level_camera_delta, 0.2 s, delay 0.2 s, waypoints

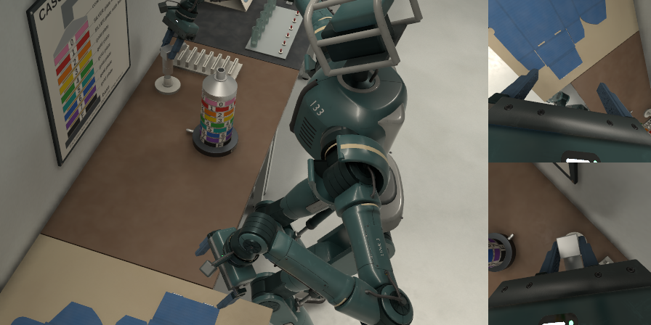R -131 1237 1549, -38 87 -33, -65 0 76, 34. L 31 1127 679, -36 93 9, -42 -25 87, 110. Base. Camera 2141, 6 74 66, 100 -9 0

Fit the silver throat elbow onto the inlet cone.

R505449492500500500491 L500500501 B500500500
